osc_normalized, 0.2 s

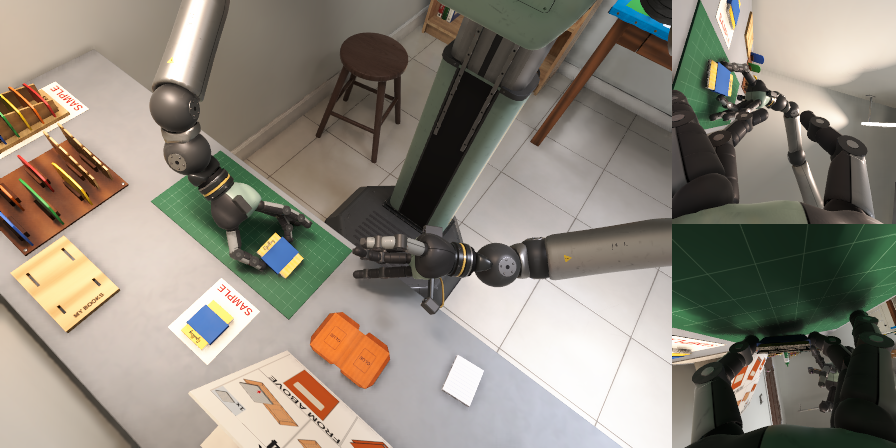R 579 -69 23, -9 75 -65, -99 0 13, 57, tips 0 -39 145, 23 79 145, 0 36 147, -23 77 145. L 515 86 136, 60 -79 9, 12 20 97, 36, tips 0 28 145, 23 -102 129, 0 -26 147, -23 -103 129. Base. Camera 846 212 750, -46 -27 -85, -63 77 10

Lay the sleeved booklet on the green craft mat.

[0.000, 0.000, 0.000, 0.000, 0.000, 0.000, -0.04, 0.000, -0.038, 0.000, 0.000, 0.043, -0.026, 0.000, 0.038, 0.001, 0.000, 0.043, -0.021, 0.000, 0.000, 0.000, 0.000, 0.000, 0.000, 0.42, 0.000, 0.000, 0.000, 0.000, 0.000, 0.000, 0.000, 0.000, 0.000, 0.000, 0.000, 0.000, 0.000, 0.000, 0.000]
